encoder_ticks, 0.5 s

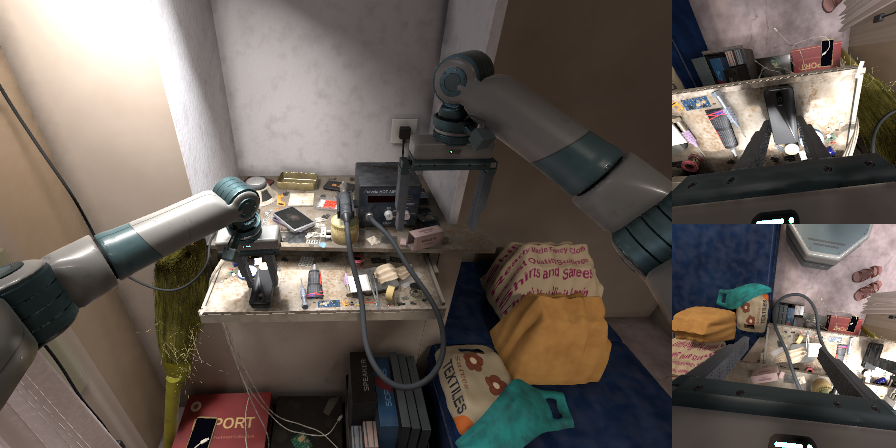R joints 87 28 -62 80 81 -115 49, 693 -205 241, 0 0 -100, 0 100 0, 128. L joints 75 26 -75 74 68 -83 47, 771 162 28, 20 -5 -98, 0 100 -5, 48. Torso joints 555. Camera 146 -2 600, 84 -2 -55, -2 -100 0
3033,2365,1345,2953,2973,734,2605,128,2899,2339,1190,2888,2825,1102,2578,48,555

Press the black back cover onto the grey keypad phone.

3033,2365,1345,2953,2973,734,2605,128,2906,2315,1175,2854,2821,1079,2570,42,555
